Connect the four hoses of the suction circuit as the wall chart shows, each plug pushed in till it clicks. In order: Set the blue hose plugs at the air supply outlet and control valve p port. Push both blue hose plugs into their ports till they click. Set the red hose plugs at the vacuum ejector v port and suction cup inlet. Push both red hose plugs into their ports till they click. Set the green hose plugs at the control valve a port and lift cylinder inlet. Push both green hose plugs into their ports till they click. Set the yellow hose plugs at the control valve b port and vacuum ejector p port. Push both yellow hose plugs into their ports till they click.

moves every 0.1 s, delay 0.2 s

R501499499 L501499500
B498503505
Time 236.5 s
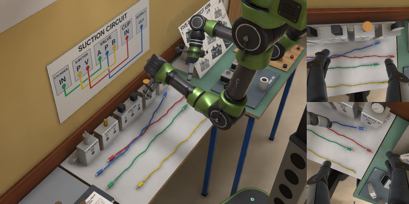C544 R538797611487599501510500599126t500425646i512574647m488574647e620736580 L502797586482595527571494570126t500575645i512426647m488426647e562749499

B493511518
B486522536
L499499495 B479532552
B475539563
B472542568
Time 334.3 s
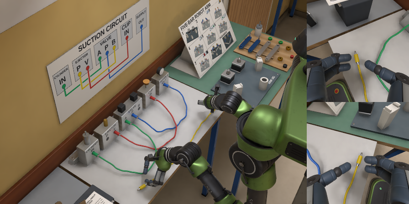C544 R567830589513577563598500480027t500477629i512522631m488521631e651821522 L489830486440577477465500594028t500523630i512478631m488478630e584820425

R502508505489505504500 L496508498506495490500
R503513507485507505500 L494513497508493486500
R502516506482508506500 L495516497509492484500
R502517505481508507500 L496518498509492482500
R501518503481508507500 L498518498509492482500
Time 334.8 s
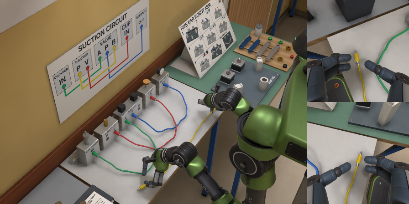C544 R568832590513583554597501475027t500477629i512522631m488521631e649821522 L488832485448583479461499592028t500523630i512478631m488478630e583821428

R501518502481508507500 L498518498509492482500
R501518502482508506500 L499517499509492483500
R502517501482508506500 L499517499509492483500
R501514501485507505500 L499514499508493485500
R501511501487506504500 L499511499506494488500
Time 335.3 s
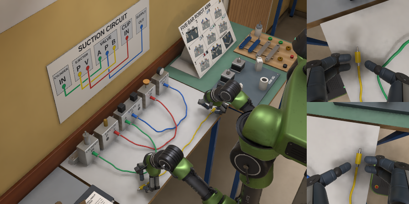C544 R568840591510595528593501464027t500477629i512522631m488521631e643822523 L487840485473595486450499587028t500523630i512478631m488478630e577822434

R501508500492503503500 L500508499
R501507500m500501501 L500507499502498497500m500500501
Lm500501501
Lt500501501
Rt500499502 L501506499
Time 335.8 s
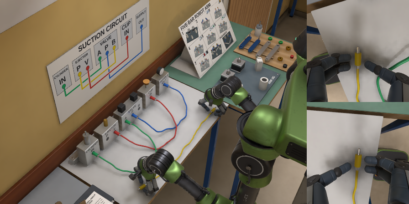C544 R568844591505599512590501457027t500478629i512522631m488521630e640822524 L487844485488599493443499582027t500522629i512478631m488478630e573822437

Rm500502502
Lt500501502m500500502
hold
Rt500504501i500495500m500496501 Lt500496501i500506499m500504501
hold
Ri500495500 Lm500504501
Rt500504501i500495500m500496501 Lt500496501i500504500m500504501
Rm500496501 Lt500496501m500504501
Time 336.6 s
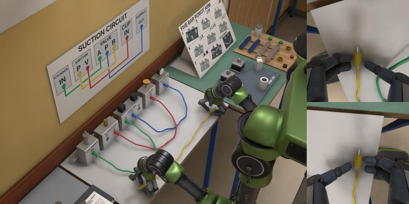C544 R568844591504599512590501457022t500480628i512519631m488519630e640822524 L487844485489599494443499582023t500521629i512482631m488481630e573822437

Rt500503501
Rt500502499i500497498m500498500 Lt500498499i500503499m500501500
Rt500507496i500493496m500495498 Lt500491495i500508496m500506497
Rt500510494i500491495m500493497 Lt500486491i500512493m500510495
Rt500509496i500493497 Lt500491495i500508496m500507498
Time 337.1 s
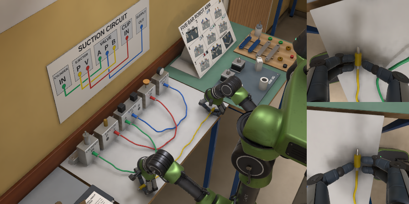C544 R568844591505599512590501457014t500483628i512514631m488514629e640822524 L487844485489599494443499582014t500516628i512486630m488485629e574822437

Rt500506498m500496500 Lt500495499i500506498m500503501
Rt500505499m500497501 Lt500497499
Rt500504499i500494498 Lt500497499i500505498m500502501
Rt500503500i500495499m500498501 Lt500497500i500505498m500502501
Lt500498500m500501501
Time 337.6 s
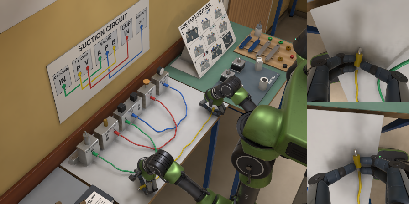C544 R568845591505599511590500457007t500488626i512512629m488511627e640822524 L487845485489599493443500582007t500512626i512488630m488489627e574822437

Rt500502500i500496498m500499501 Li500504499
Rt500503500i500495498m500498501 Lt500497499i500505498m500502500
R500500500t500509495i500490495m500494498 L500501500t500491495i500510495m500506498
R499496499t500515490i500485492m500489495 L500498500499501500500t500486490i500514492m500511495
R497487499501496500500 L500491501499504500500t500485490i500514492
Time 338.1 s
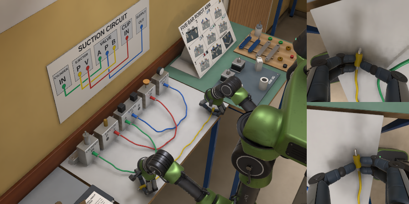C544 R568845591505599511590500457007t500487626i512512630m488511628e640822524 L487845485489599493443499582008t500513626i512488630m488489628e574822437

R493477498501491500500t500513491 L499482502500508501500i500514492m500511495
R486466496502485500500t500509495i500489494m500492496 L498472505500513502500t500490494i500512494m500509496
R479460494502479500500t500508496m500492496 L496466509500518502500t500492497i500511495m500508497
R467458491502476501500 L493462514500521502500i500511494
R458461489502474501500t500509496 L489461519500522502500
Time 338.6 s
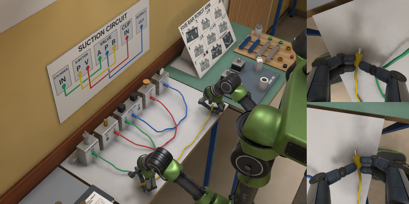C544 R566839591505599513593500464005t500490625i512512631m488511629e637822526 L487840486488599493449500586005t500510625i512488630m488489629e571822438

R449469486501474501500 L486465525500522502500
R444477484501474501500t500510495i500488493m500491495 L483471531500523501500t500490495i500512493m500509495
R441485483501474501500m500490495 L481479536500523501500
R439491482502474501500i500487493 L479485540501523502500
R439495482502474501500t500512493i500486492m500489494 L478492541501522502500
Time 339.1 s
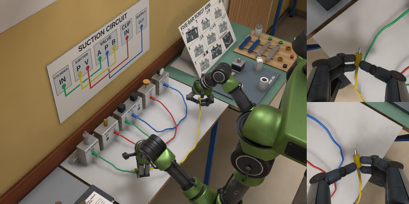C544 R548824587499599516600501499006t500489626i512512631m488512629e623821537 L482826494484599497477499597006t500511626i512488631m488489630e557821445

R439499482502474501500t500513492i500484491m500487493 L478497542501522502500
R439502482501474501500t500514491i500484490 L478502542501522502500
R439505483501474502500 L478506542501522502500
R439511485501474502500m500487492 L478513539501523502500t500489493i500514492m500511494
R442517488502474502500 L479519536501523502500t500487492i500515491m500512493
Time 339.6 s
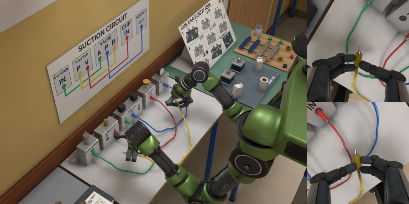C544 R523823580493598517594501535005t500490626i512512631m488511630e607817543 L473823511481598503509499600006t500511626i512488631m488489630e543816455

R451521491502475502500 L483522528501522502500t500486490i500517490m500514492
R462522494502475502500 L486521522501521502500
R475518496501479502500 L491516514501518502500
R485513498501483501500 L495511508501515502500t500487492i500515491m500512493
R492507499500490501500t500513492i500485491m500488493 L498505504t500491496i500513493m500510495
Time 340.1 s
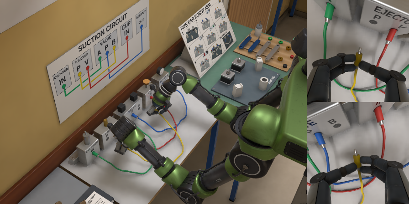C544 R500829575485598516575501566005t500490626i512512631m488511630e594811546 L464830525481598510540499592005t500510625i512488631m488489630e534811461

R496503500t500510495i500487493m500490495 L499502502500505501500i500512493m500509495
R499501500500498501500t500509495i500488493m500491495
L501500500m500510495
Rm500490495
R501499500500500500500
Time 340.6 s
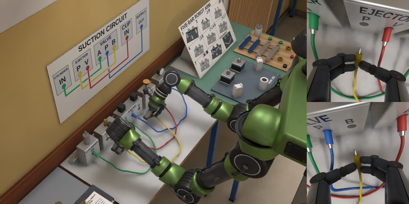C544 R495833574482597514564501577005t500489626i512512632m488511630e591809548 L462833528481597513552499585005t500510626i512488632m488489630e532810463

hold
hold
R495500505497501495500 L494499505497499495500
R488500510494502491500 L487499510494498491500
R481500515492502489500 L479499515492498489500
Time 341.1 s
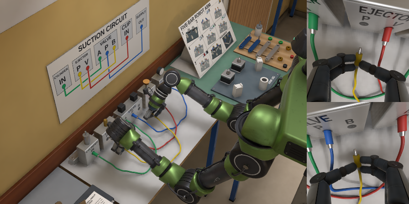C544 R495833574482597514564501577005t500489626i512512632m488511630e591809548 L463833528481597513552499585005t500510626i512488632m488489631e532810463

R478500516493502490500 L477499516492498490500
R482499512495501494500 L482498513495499493500
R489498508 L489497509t500488493i500514491m500511493
R494498505 L494498505t500489493
R496498504 L496498503t500490494i500513492m500510494
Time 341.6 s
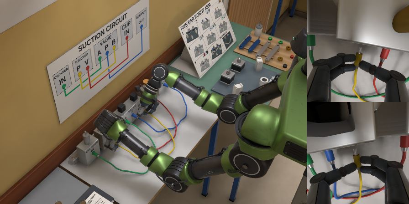C544 R489834579494600505565500576005t500489626i512512632m488511630e580799554 L455833533493600503550500587005t500510626i512488632m488489631e521800470

R496499503 L496499503
R496500503 L496500503
hold
Rt500511494i500487492m500489494 Lt500489494i500514492m500511494
Rt500512493i500485491m500488493 Lt500488493i500515491m500512493
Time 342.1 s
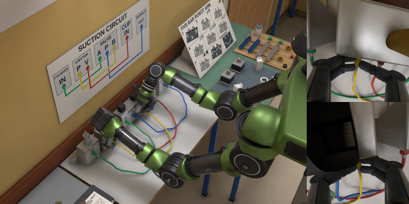C544 R486833581495600504565500576005t500489626i512512632m488511631e577797556 L453833534495600503550500586005t500510626i512488632m488489631e518798472

Rt500514491i500484490m500487492 Lt500486491i500516490m500514492
Rt500515490i500483489m500486491 Lt500485490i500517489m500514491
hold
R499499502 L498499501
R497499503 L496498503
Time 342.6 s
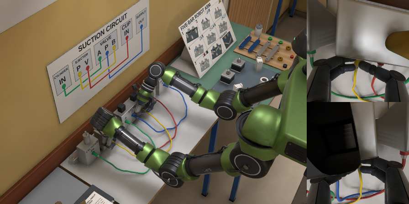C544 R486833581495600505565500576005t500490626i512512631m488511630e577797556 L453833534494600503550500586005t500510626i512488632m488489630e518797472

R495498504 L495498504
R495499505 L495498504
R497499503
R499499501 L499499501
R500499500 L500499500
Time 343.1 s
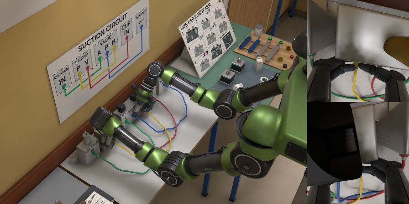C544 R485833582495600505565500576004t500490626i512512631m488511630e576796556 L452833535495600503550500586004t500510626i512488632m488489630e517796473

hold
hold
hold
Rt500512492i500485490m500488492 Lt500488492i500515490m500513492
R500499501t500504498i500493495m500495496 Lt500495498i500507495m500506496
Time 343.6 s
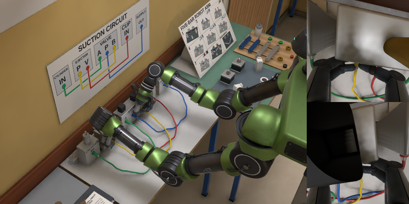C544 R485833582495600505565500576004t500490626i512512631m488511630e576796556 L452833535494600503550500586004t500510626i512488632m488489630e517797473

Rt500495502i500502498m500503499 Lt500505502i500498498m500497499
Rt500492504i500505499m500506500 Lt500508504i500495499m500494500
Rt500491504i500506499m500506500 L500499500t500509504i500495499m500494500
R501499500t500493503 Li500495500
Rt500497501i500502500m500502500 Lt500502500i500498500m500498500
Rt500501500
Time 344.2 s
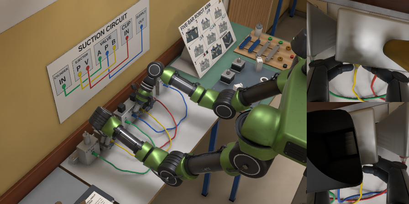C544 R485833582495600505565500576017t500482629i512516630m488517630e576796556 L452833535494600503550500586017t500518630i512484631m488483630e517796473

R502500499501499501500t500501500m500499500 L502500499501501501500
R501502500502497502500 L502502499502502503500
R501502500503496503500 L501502498503503504500
L501501499
R501500500
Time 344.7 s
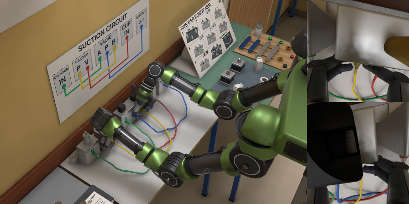C544 R485834582493600506564500577019t500481630i512518630m488517630e577796556 L452834535493600504551500586019t500518629i512482631m488482630e518797472

hold
hold
hold
Rt500505500i500496500m500496500 Lt500496500i500504500m500504500
Ri500495500 Li500505500m500505500
Rt500505499m500495500 Lt500496500i500505500
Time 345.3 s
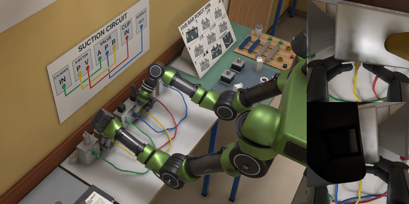C544 R485834582492599507563500578019t500482630i512518630m488517630e577797556 L452834535491599506553500585019t500518629i512482631m488482630e519798471

Rt500505499i500495500m500495500 Lt500496500i500505500m500505500
Rt500501500i500499500m500495500 Lt500498500i500505500m500505500
Rt500504498i500497499m500498499 Lt500501500i500500499
Rt500512492i500491495m500492495 Lt500496498i500503498m500502499
Rt500519486i500486492m500487492 Lt500487492i500509495m500508495
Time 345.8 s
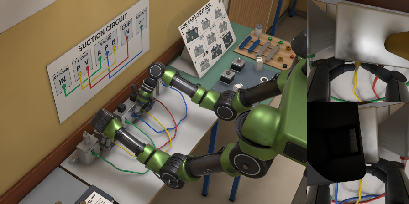C544 R485834582492599507563500578010t500486630i512513631m488512631e577797556 L452834535491599506553500585009t500514630i512488631m488488631e519798471

Rt500520485i500485491m500485491 Lt500481487i500515492m500513492
Rm500486492 Lt500481486i500515491m500514491
Rt500518487
hold
hold
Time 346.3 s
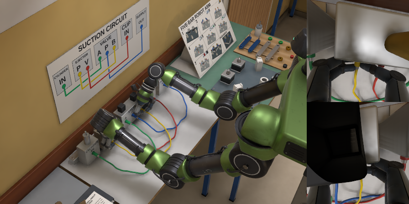C544 R485834582492599507563499578006t500489628i512512630m488512630e577797556 L452834535491599506553500585006t500512628i512488630m488489630e519798471

R499499501 L499499501
R497499503 L497498502
R494498505 L493498505
R491498508 L490498507
R489499509 L489499508
R489499509 L488499508
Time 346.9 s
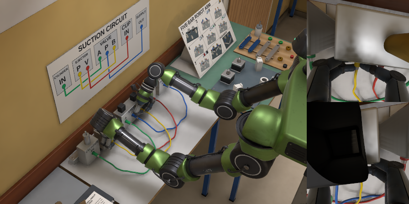C544 R485834582492599507563499578006t500489628i512512630m488512630e577796556 L452834535491599506553500585006t500512627i512488630m488489630e518798472

R489499508 L489499508
L492499505
R496499504 L495499503
R500499502 L499499500
R502499500 L501499498
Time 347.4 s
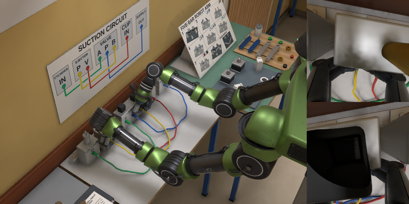C544 R483834583492599507563499578006t500489628i512512630m488512630e575794557 L450834536491599506553500585006t500512627i512488630m488489630e517796473

R504499499 L503499497
R504499499
L502499498
hold
hold
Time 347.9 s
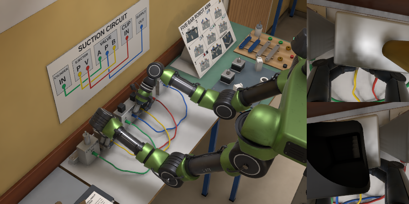C544 R484834583492599507563500578006t500489628i512512630m488511630e576796556 L451834536491599506553500585006t500512627i512488630m488489630e518797472

Rt500517488 Lt500483489
Rt500511492i500491495m500492495 Lt500489493i500509495m500508495
Rt500499499i500501499m500502499 Lt500501499i500498499m500497499
Rt500490501i500509500m500509500 Lt500510502i500491501m500490501
Rt500488502i500510501m500511501 Lt500511502i500490500m500489501
Rt500488502i500510501m500510501 Lt500511502i500490500m500490501
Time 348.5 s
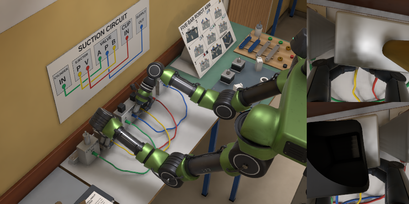C544 R484834583492599507563499578008t500488628i512513630m488512630e576796556 L451834536491599506553500585007t500512628i512488630m488489630e518798472

Rt500495501i500504501m500505501 Lt500505501i500495500m500495501
Rt500499500i500501500m500501500 Lt500501500i500499500m500499500
R501499500 L501499500
R501496499t500501500 L502496499
R503492498 L503492499500500501500
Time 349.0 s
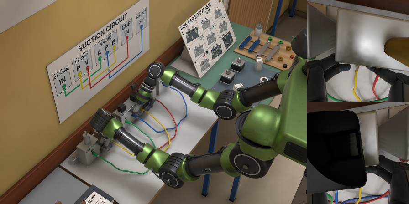C544 R484834583492599507563500578030t500476630i512522631m488522631e577796556 L451834535491599506553500585029t500524630i512477630m488478631e518798472

R505486497502499503500 L505486497502500504500
R508480495505499507500 L508480494504501507500
R515474491508499511500 L514474489507501511500
R523469487511499515500 L520469483510502515500
R531467484513498517500 L525467477512502518500
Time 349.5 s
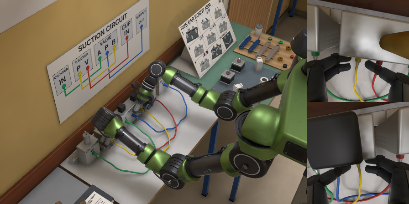C544 R485831582489599509562500578029t500477630i512522631m488522630e578798555 L452831535488599508553500585028t500523629i512478630m488478631e520799471

R537465483514498518500 L528465472513502519500
R540464484514498518500 L529465469513502519500
R541465485514498518500 L528465468512502519500
R538468487514498518500 L525468469512502519500
R534472489513498517500 L522471472512502518500
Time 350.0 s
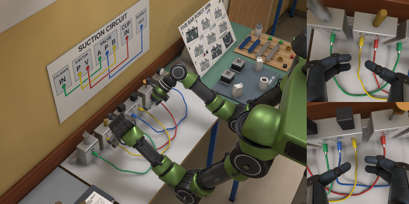C544 R496817577466591525560500580028t500477630i512522631m488522630e594811547 L461817526465591524555499583028t500523629i512478630m488478631e534811460

R526479492511498515500 L517479478510502516500
R519485494509499512500 L512485485508501512500
L507492492505501508500
R505496499503500504500
hold
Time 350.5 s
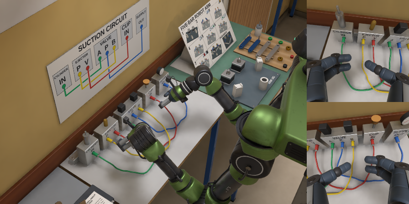C544 R509806573446575538558500581028t500477630i512522631m488522630e611818539 L468806516446575538557500582028t500523629i512478630m488478631e548818450

hold
hold
hold
hold
R501500499
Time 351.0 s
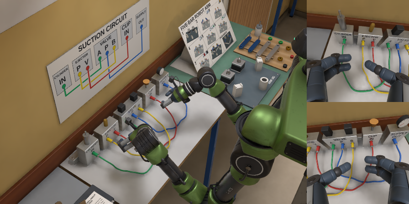C544 R509805573444572540558500581028t500477630i512522631m488522630e613819538 L469805515443572540558500582028t500523629i512478630m488478631e550819448

hold
hold
hold
hold
hold
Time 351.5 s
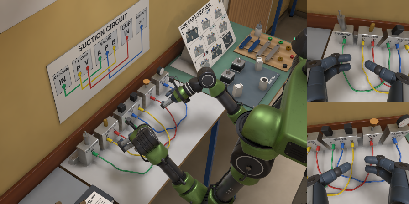C544 R509805572444572540558500581028t500477630i512522631m488522630e613819538 L469805515443572540558500582028t500523629i512478630m488478631e550819448

done
